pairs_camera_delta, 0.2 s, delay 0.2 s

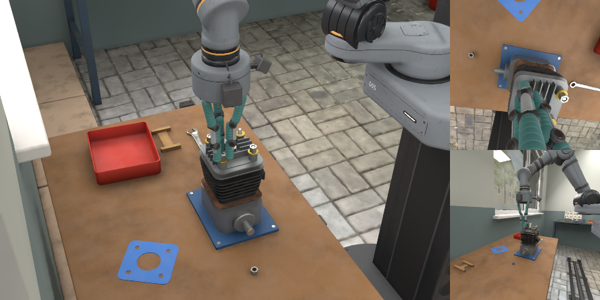R -5 3 1077, 1 79 61, -97 -13 19, 12. Base. Camera 852, 0 -80 -61

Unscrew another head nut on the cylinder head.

rotation rx=-0.2 ry=-38.1 rz=-28.9 grip=-12
